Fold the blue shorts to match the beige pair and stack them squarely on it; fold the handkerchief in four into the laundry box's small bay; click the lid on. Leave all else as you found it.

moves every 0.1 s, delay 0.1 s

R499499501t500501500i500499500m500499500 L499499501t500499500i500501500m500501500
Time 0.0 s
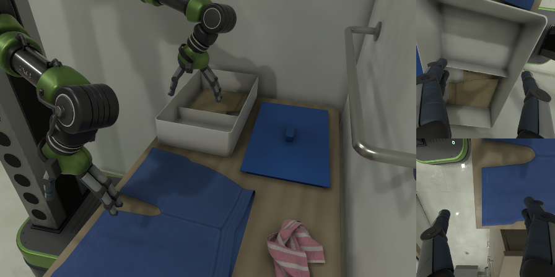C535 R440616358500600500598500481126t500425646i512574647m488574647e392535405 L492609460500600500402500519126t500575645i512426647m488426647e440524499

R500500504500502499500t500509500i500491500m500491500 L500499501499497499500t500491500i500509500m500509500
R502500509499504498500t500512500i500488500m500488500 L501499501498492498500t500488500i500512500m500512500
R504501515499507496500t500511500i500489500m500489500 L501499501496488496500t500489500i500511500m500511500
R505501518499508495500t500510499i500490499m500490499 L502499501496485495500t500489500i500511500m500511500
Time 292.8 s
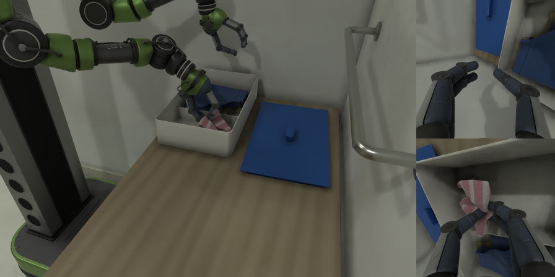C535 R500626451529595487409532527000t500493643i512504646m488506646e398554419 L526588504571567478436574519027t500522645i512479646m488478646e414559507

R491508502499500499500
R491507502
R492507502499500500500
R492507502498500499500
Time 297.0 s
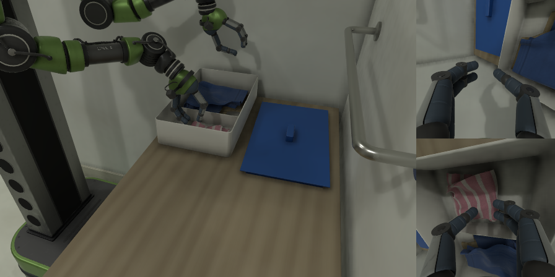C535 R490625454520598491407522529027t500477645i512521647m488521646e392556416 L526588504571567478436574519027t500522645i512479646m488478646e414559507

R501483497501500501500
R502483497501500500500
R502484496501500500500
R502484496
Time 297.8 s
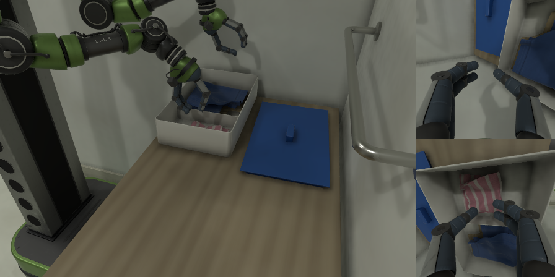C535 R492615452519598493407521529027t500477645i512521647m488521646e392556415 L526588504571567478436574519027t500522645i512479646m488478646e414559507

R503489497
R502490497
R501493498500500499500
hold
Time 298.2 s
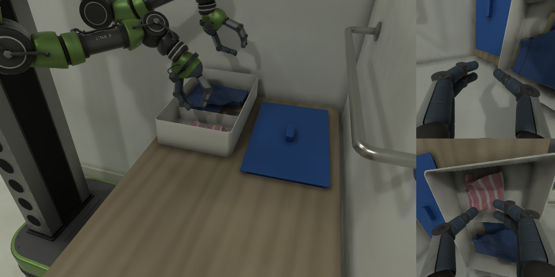C535 R493611451519598494407521529027t500477645i512521647m488521646e392556414 L526588504571567478436574519027t500522645i512479646m488478646e414559507

hold
hold
R501501500t500505500i500495500m500495500
R503502500500500499500
R505504499t500505500i500495500m500495500
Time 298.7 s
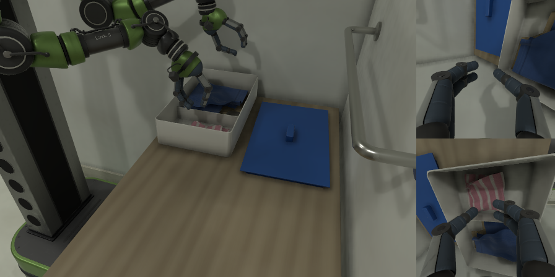C535 R493612451520598493407521529022t500480645i512519647m488519647e392556415 L526588504571567478436574519027t500522645i512479646m488478646e414559507

R505504499t500505500i500495500m500495500
R505505499500500499500t500505500i500495500m500495500
R506505500499500498500t500505500i500495500m500495500
R506506500t500505500i500494500m500495500
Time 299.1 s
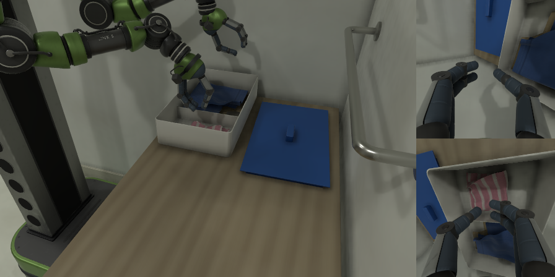C535 R495613451521598493407522529011t500486646i512513647m488513647e394556415 L526588504571567478436574519027t500522645i512479646m488478646e414559507

R507506500499500498500t500505500i500494500m500495500
R507506500500500498500t500505500i500494500m500495500
R507507499500500498500t500505500i500495500m500495500
R507507499500500498500t500503499i500497499m500497499
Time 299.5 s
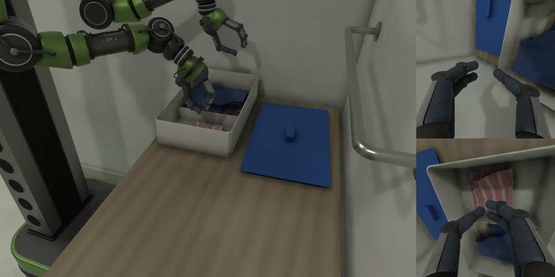C535 R498616452523597492407524529000t500492646i512507647m488508647e396555416 L526588504571567478436574519027t500522645i512479646m488478646e414559507

R506508499499500498500t500513493i500489495m500489495
R507508499499500497500t500524485i500480489m500481490
R507508499t500530479i500474485m500476486
R507509499500500497500t500523485i500480489m500481490
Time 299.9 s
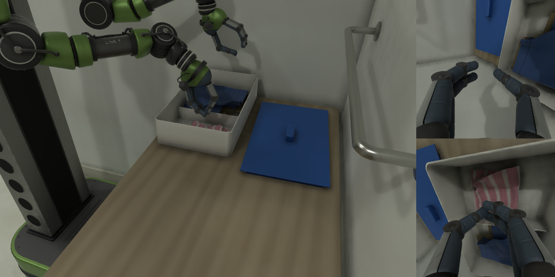C535 R501619451526596492408527529000t500499642i512501645m488502645e398555417 L526588504571567478436574519027t500522645i512479646m488478646e414559507

R507509499t500513492i500487493m500488494
R507510498500500498500t500507496i500493496m500494497
R508510498499500498500t500501499i500498499m500499499
R508510498499500497500t500495502i500503501m500503501
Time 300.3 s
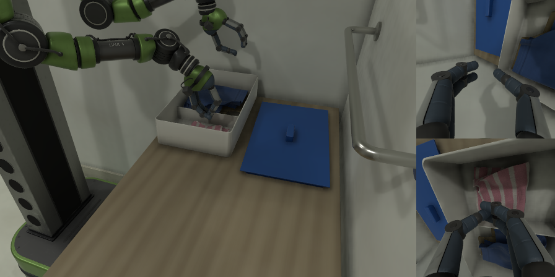C535 R504622451528596492409529529000t500501641i512500644m488501644e400554419 L526588504571567478436574519027t500522645i512479646m488478646e414559507

R508511499t500494502i500504501m500504501
R508511498499500498500m500504502
R508511498499500498500i500503501
R507511498499500497500
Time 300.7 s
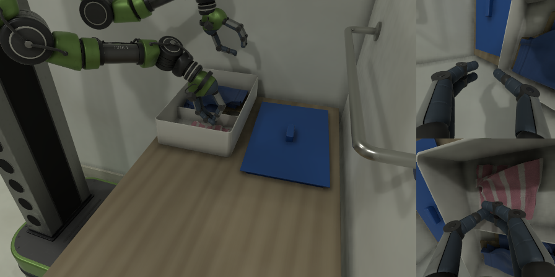C535 R508626451530595490410532528000t500498642i512502645m488504645e404552420 L526588504571567478436574519027t500522645i512479646m488478646e414559507

R506511499t500495502
R505509499500499497500i500503502
R503509498t500494502
R501509496500500498500i500504501
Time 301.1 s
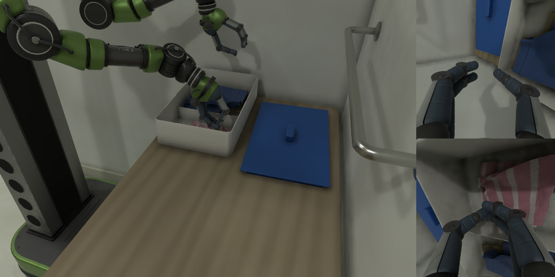C535 R510630450533594490410535528000t500498642i512502645m488504646e406551421 L526588504571567478436574519027t500522645i512479646m488478646e414559507

R500508494t500495501i500504501
R499506491499500498500
R497504489
R496503488t500511494i500491495m500491495
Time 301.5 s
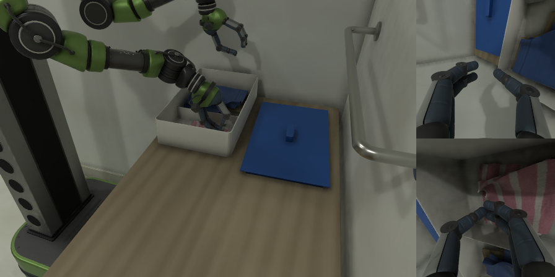C535 R510633448535593489411537527000t500493643i512505646m488506647e406551421 L526588504571567478436574519027t500522645i512479646m488478646e414559507

R496501488t500523486i500481489m500481489
R496501488t500528481i500476486m500477486
R496501489t500519488i500483491m500483491
R496500490t500510494i500490495m500490495
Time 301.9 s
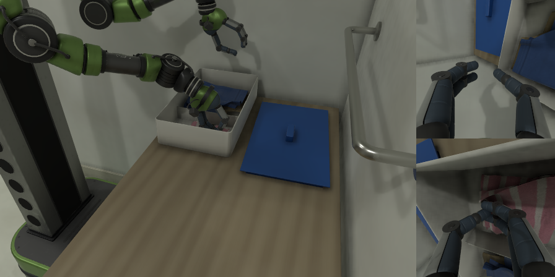C535 R509634444535593489411537527000t500502638i512500643m488500643e404552419 L526588504571567478436574519027t500522645i512479646m488478646e414559507

R496501490t500518488i500483490m500483490
R496501490t500520487i500481489m500481489
R497501491i500481488
R498501492
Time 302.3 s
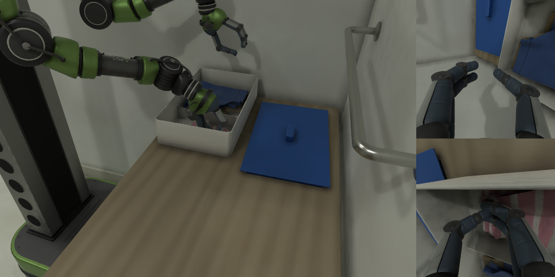C535 R509635441535593489411537527000t500502639i512499643m488500643e402553417 L526588504571567478436574519027t500522645i512479646m488478646e414559507

R497501493
Rt500520487i500480489
R498500497i500480488
Rt500521486
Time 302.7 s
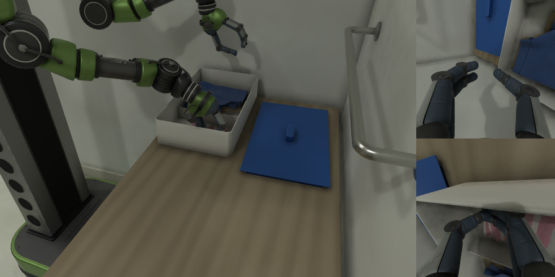C535 R508635439535593489411537527000t500503639i512499644m488500643e402554416 L526588504571567478436574519027t500522645i512479646m488478646e414559507

Rm500481488
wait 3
R499500500
R500501500t500520486
hold
R500501499
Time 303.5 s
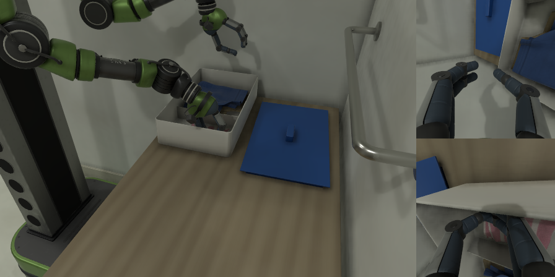C535 R508636439535593489411537527000t500503639i512499644m488500644e402553416 L526588504571567478436574519027t500522645i512479646m488478646e414559507

R500501499
R500501499
R500501499
hold
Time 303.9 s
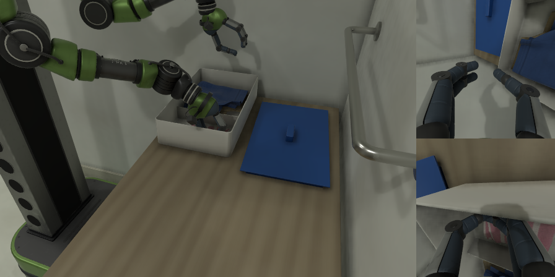C535 R509636439535593489411537527000t500503639i512499644m488500644e403553417 L526588504571567478436574519027t500522645i512479646m488478646e414559507

hold
hold
R498494500m500481489
R498489500t500508494i500492494m500492494
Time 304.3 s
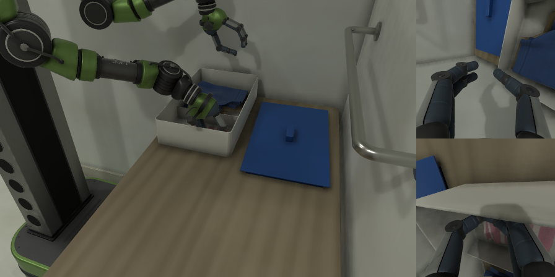C535 R509636439535593489411537527000t500503639i512499644m488500644e403553416 L526588504571567478436574519027t500522645i512479646m488478646e414559507

R498485500501500501500t500484503i500514501m500514501
R498483501t500467506i500528503m500524503
R497481501501501502500i500525503m500523503
R496480502t500476504i500522502m500522502
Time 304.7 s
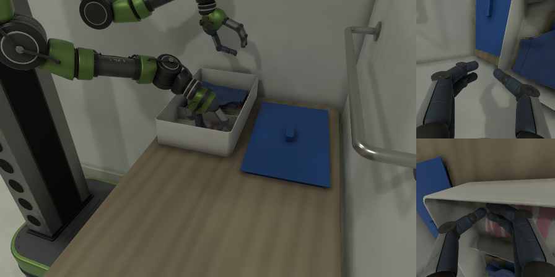C535 R508631439534593490411536528024t500478645i512520646m488518646e400554415 L526588504571567478436574519027t500522645i512479646m488478646e414559507

R496479503501500503500
R495479504501500503500
R495478506501500504500t500498500
R493477507501500504500
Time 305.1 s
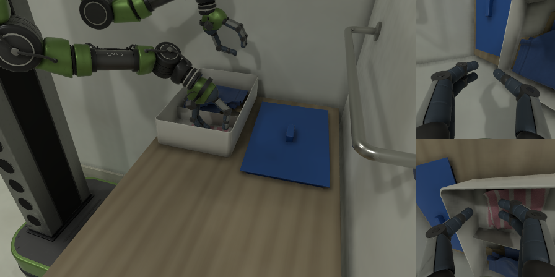C535 R507624440531595490410532528045t500468645i512531647m488531646e398555415 L526588504571567478436574519027t500522645i512479646m488478646e414559507

R492477507502500504500
R491477507502500504500
R491477506502500504500
R491477505501500504500
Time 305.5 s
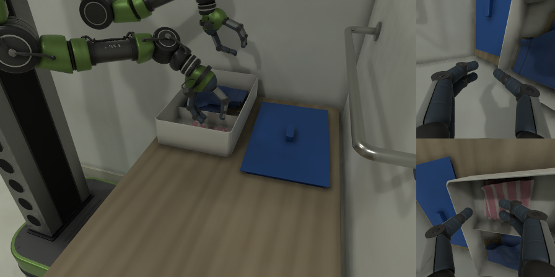C535 R504616443526596492408527529046t500468645i512531647m488531646e396555414 L526588504571567478436574519027t500522645i512479646m488478646e414559507

R491478504501500503500
R491478503501500503500
R491479503501500503500
R492480502501500504500
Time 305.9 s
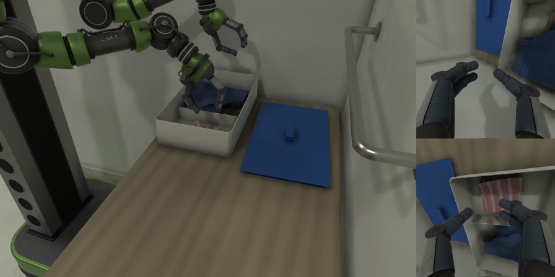C535 R501608444522597493407523529046t500468645i512531647m488531646e395556414 L526588504571567478436574519027t500522645i512479646m488478646e414559507

R492481502501500504500
R492482502501500503500
R492484502501500502500
R493487501501500502500
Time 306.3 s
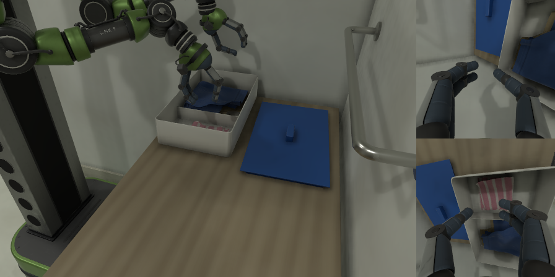C535 R499602445519598494406519529046t500468645i512531647m488531646e395556414 L526588504571567478436574519027t500522645i512479646m488478646e414559507

R495491500
hold
hold
hold
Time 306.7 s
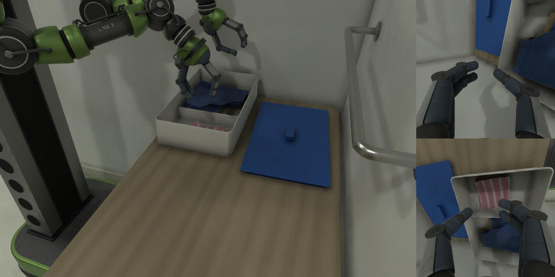C535 R498600445517598495406518529046t500468645i512531647m488531646e395556414 L526588504571567478436574519027t500522645i512479646m488478646e414559507

B500499500
B500492500
B501480500
R498499498 B502465500
B503452500
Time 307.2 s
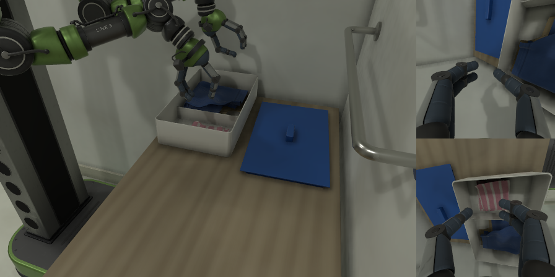C535 R496600439517598494406518529046t500468645i512531647m488531646e393556406 L524588498571567478436574519027t500522645i512479646m488478646e412559500

B503443501
B503439501
B503440500
B503444500
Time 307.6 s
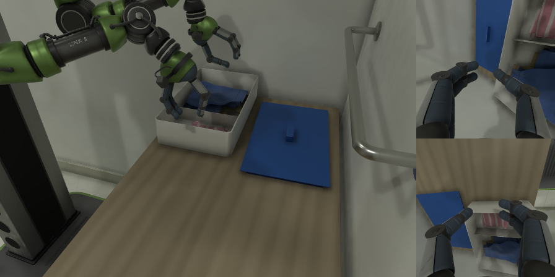C535 R489600413517598495406518529046t500468645i512531647m488531646e386556382 L517588471571567478436574520027t500522645i512479646m488478646e405559476

B502452501
B501463501
B501477500
hold
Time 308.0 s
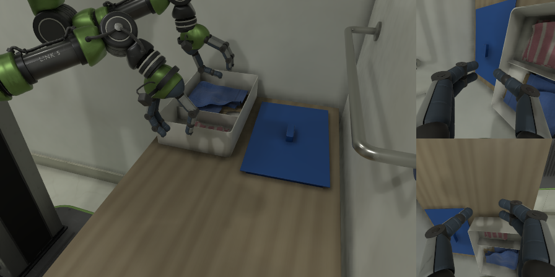C535 R484600397517598496406518529046t500468645i512531647m488531646e382556366 L512587456571567479436574519027t500522645i512479646m488478646e401559460

hold
hold
hold
hold
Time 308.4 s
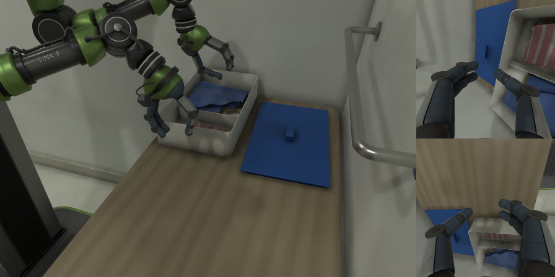C535 R485600399517598495406518529046t500468645i512531647m488531646e382556367 L513588458571567478436574519027t500522645i512479646m488478646e401559460

hold
hold
hold
hold
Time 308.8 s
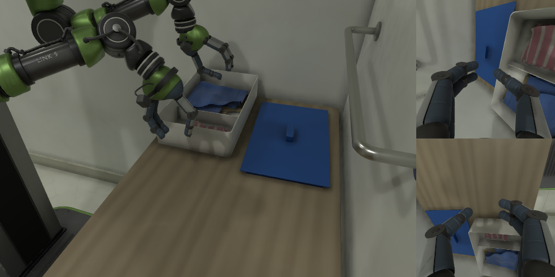C535 R484600398517598495406518529046t500468645i512531647m488531646e382556366 L512588456571567478436574519027t500522645i512479646m488478646e401559460

hold
hold
hold
L499499499500499500500t500501500i500498500m500499500
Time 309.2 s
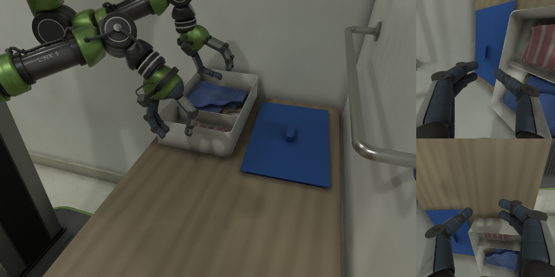C535 R484600398517598495406518529046t500468645i512531647m488531646e382556366 L513588457571567478436574519027t500522645i512479646m488478646e401559460

R498497499 L502499499497496502500t500510500i500490500m500491500
R498496499 L505498498493492504500t500514500i500486500m500486500
R498494498 L508498498490489506500i500488500
R498494498500501500500 L509498498489488507500
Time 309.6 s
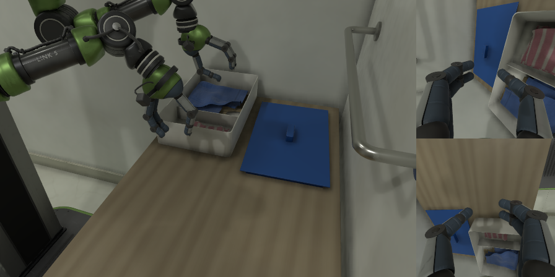C535 R484599398517598495406518529046t500468645i512531647m488531646e381556366 L514588456570568479432573509050t500534645i512468647m488467647e404559460

R498494498 L509498498488487507500
R497494498 L509498498488487507500
R497494498 L509498498488486507500i500499500
R497494497 L509498498488486507500
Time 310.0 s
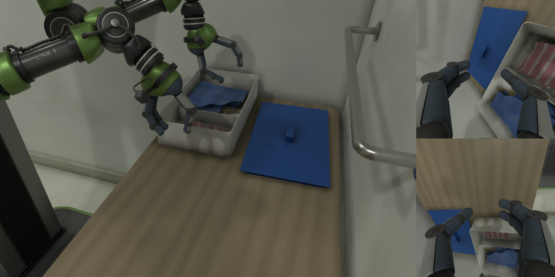C535 R484597398517598495406518530046t500468645i512531647m488531646e381556366 L518588456567571480426566488054t500536645i512465647m488465647e410558461

R497494497500501500500 L509499497488486507500
R497494498 L510498497488486507500
R497494498 L510499497488485508500
R498494498 L510499498489484508500
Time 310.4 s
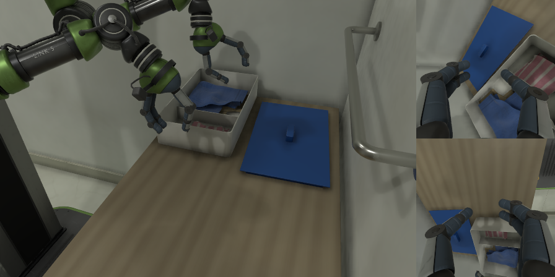C535 R483595397517598495407518531046t500468645i512531647m488531646e381556366 L522588455564574481425556465055t500536645i512465646m488464647e415557462

R498494498 L510499498490483508500
R497494498 L511499498490483508500
R497494498500501500500 L511499497490483508500
R497494498 L511500498490482508500
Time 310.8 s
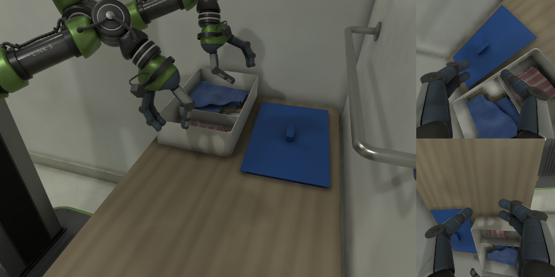C535 R483593396517598495407518531046t500468645i512531647m488531646e381556366 L526588455560578484429543444055t500536645i512465646m488464647e421555463

R497494498 L511499498491481508500
R497494498 L511499498491481508500
R497495498 L511499497490481508500
R497495497 L511500497490481508500
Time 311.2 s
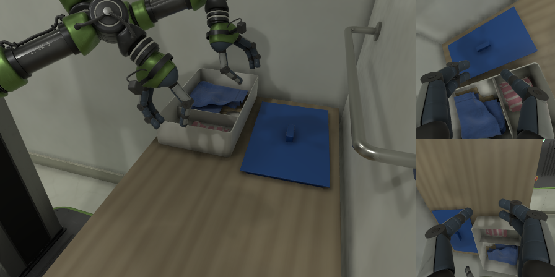C535 R482592396517598494407518531046t500468645i512531647m488531646e380556366 L530588454556582488441529425055t500536645i512465646m488464647e425554463

R497494497501501500500 L512500498490481508500
R497494498 L512499498490481508500
R498494498 L512500498490481508500
R497494498 L512500498490481508500
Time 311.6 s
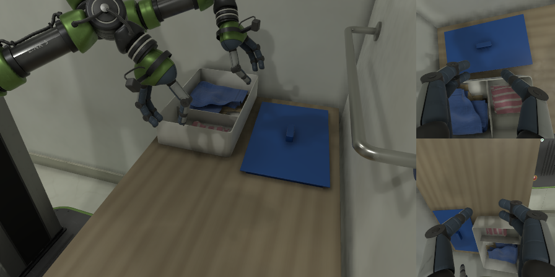C535 R481590395517598495407517532046t500468645i512531647m488531646e380556365 L534589454550586490459514410055t500536645i512465646m488464647e429552464

R497494498 L513500497491480508500
R497494498 L513499497492480508500
R497494498 L514499497493479507500
R497494497500501500500 L513499497494479507500
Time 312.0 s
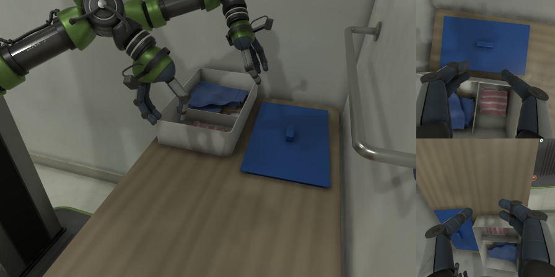C535 R481588395517598495407518532046t500468645i512531647m488531646e380556365 L539589453543590492481501402055t500536645i512465646m488464647e433551464

R497494497 L513499496494478507500
R497493498 L514498497495479508500
R497493498 L514499497495479508500
R497493498 L514499497495479508500
